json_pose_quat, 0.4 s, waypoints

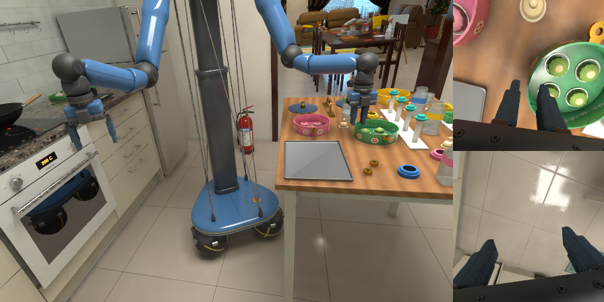R 491 -525 200, 0 0 -100, 0 100 0, 94. L 522 425 73, 0 -1 -100, 38 93 -1, 26. Base. Camera 1304 -317 519, -85 21 -48, 29 95 -10
{"right": {"position": [0.491, -0.525, 0.200], "rotation": [0.000, 0.000, -1.000, 0.000], "gripper": 0.094}, "left": {"position": [0.522, 0.425, 0.073], "rotation": [0.002, -0.193, -0.981, 0.004], "gripper": 0.026}, "base": [0.000, 0.000, 0.000]}

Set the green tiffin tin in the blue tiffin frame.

{"right": {"position": [0.491, -0.525, 0.201]}, "left": {"position": [0.520, 0.424, 0.031]}}
